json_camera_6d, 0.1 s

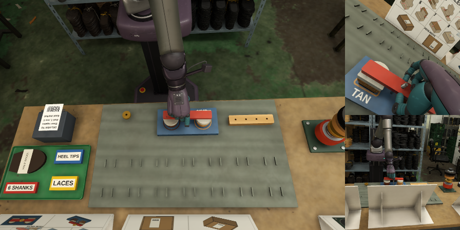R 51 4 759, 16 38 91, 3 92 -39, 14, tips 19 26 107, 18 67 108, 6 45 63, -10 43 56, -22 42 51. Base. Camera 1634, -7 -39 -92
{"arm": {"position": [0.051, 0.004, 0.759], "rotation": [0.987, -0.088, -0.133, 0.030, 0.922, -0.387], "gripper": 0.014, "thumb": [0.019, 0.026, 0.107], "index": [0.018, 0.067, 0.108], "middle": [0.006, 0.045, 0.063], "ring": [-0.010, 0.043, 0.056], "little": [-0.022, 0.042, 0.051]}, "base": [0.000, 0.000, 0.000]}

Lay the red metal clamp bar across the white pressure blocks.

{"arm": {"position": [0.051, 0.004, 0.761], "rotation": [0.987, -0.088, -0.133, 0.030, 0.922, -0.387], "gripper": 0.000, "thumb": [0.019, 0.039, 0.102], "index": [0.020, 0.054, 0.102], "middle": [0.006, 0.045, 0.063], "ring": [-0.010, 0.042, 0.056], "little": [-0.021, 0.041, 0.052]}, "base": [0.000, 0.000, 0.000]}
